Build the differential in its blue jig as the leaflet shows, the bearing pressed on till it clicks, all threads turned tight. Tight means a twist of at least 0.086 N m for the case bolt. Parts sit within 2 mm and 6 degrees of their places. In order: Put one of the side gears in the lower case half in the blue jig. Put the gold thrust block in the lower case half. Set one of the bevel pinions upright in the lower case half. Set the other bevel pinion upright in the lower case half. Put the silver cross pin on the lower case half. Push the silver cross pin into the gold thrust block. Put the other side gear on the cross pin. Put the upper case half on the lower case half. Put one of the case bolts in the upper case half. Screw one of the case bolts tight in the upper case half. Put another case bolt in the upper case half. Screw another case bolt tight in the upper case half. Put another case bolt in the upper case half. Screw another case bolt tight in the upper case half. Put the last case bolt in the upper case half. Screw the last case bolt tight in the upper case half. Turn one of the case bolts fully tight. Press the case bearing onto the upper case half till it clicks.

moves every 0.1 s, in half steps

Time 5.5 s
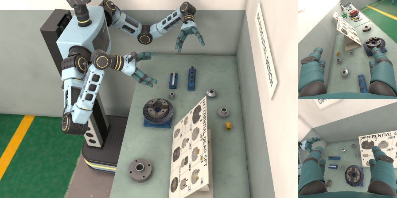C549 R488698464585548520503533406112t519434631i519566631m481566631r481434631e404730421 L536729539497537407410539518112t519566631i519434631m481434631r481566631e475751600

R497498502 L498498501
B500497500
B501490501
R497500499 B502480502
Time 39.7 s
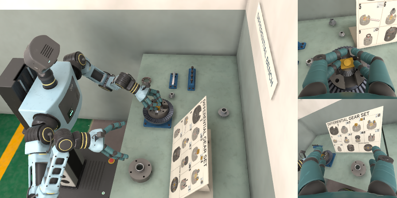C549 R457727395584548525509533406112t519434631i519566631m481566631r481434631e375759347 L491776482578557473467501406007t519516627i519492625m481477630r481523630e414794545

Lt500515504i500479506m500494501r500506501
Lt500516503i500477505m500491501r500510501
Lm500490501r500511501
Li500490501r500508500
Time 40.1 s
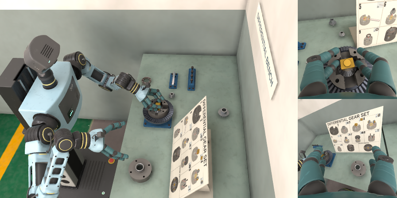C549 R457727395584548525509533406112t519434631i519566631m481566631r481434631e375759347 L492776482578557473467501406044t519531631i519471631m481470631r481530631e414794545

Lm500497500r500503500
hold
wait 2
L498490502
L499476504t500499500i500501500m500501500r500499500
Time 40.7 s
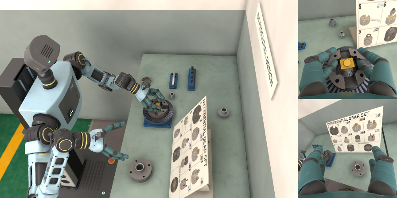C549 R457727395584548525509533406112t519434631i519566631m481566631r481434631e375759347 L491776482578557473467501406049t519533631i519467631m481467631r481533631e414794544

L504456514499498496500
L512444529497498492500m500501500e523484507
L529456565496494486500r500499500e501488536
L543480599494492483500e472494562
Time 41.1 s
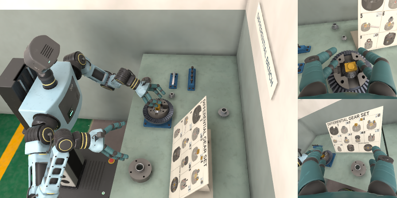C549 R457727395584548526509534406112t519434631i519566631m481566631r481434631e375759347 L493769486580554474468501405048t519532631i519468631m481468631r481533631e417792545

L557510626493490481500e439500576
L560534633493492479500e421502577
L557554628493492481500e416502567
L549568613496492482500e420504553
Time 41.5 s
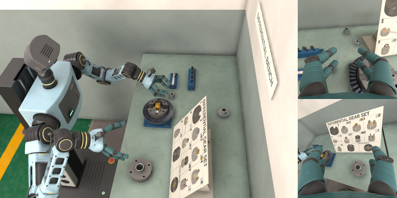C549 R457727395584548526510534406112t519434631i519566631m481566631r481434631e376759347 L503773505586545475472500404048t519532631i519468631m481468631r481532631e407792557

L538572590496492486500e432504535
L529568569498494488500
L518556546
L510540529499498494500
